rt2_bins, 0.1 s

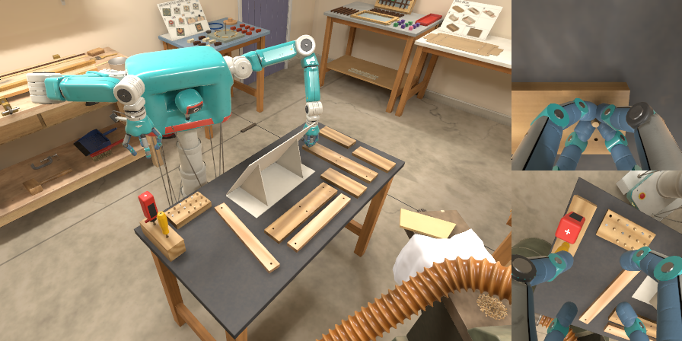R 444 -207 391, 0 0 -100, -9 100 0, 58, tips 0 -36 123, 35 0 123, 0 35 123, -35 0 123. L 200 596 34, 0 1 -100, -36 -93 -1, 4, tips 0 7 122, 8 0 122, 0 -10 123, -9 0 123. Base. Camera 1374 -198 1033, -70 29 -65, 38 93 1

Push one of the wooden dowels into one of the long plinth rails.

0 133 122 108 130 127 150 138 128 128 128 128 128 128 128 128 128 128 128 128 128 128 129 128 128 128 241 128 129 127 130 128 127 128 126 128 127 128 127 128 128 128
